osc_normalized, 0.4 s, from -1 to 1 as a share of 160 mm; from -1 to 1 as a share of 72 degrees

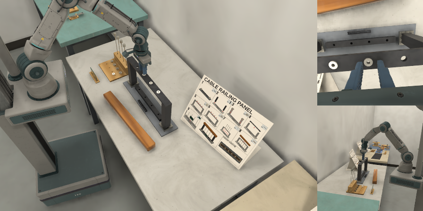R 589 -62 251, 2 0 -100, -23 97 0, 27. Base. Camera 350 -1079 1220, 19 60 -77, 95 -31 0

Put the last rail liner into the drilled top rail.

[-0.349, 0.463, 0.039, 0.005, -0.022, -0.049, 0.51, 0.000, 0.000, 0.000]
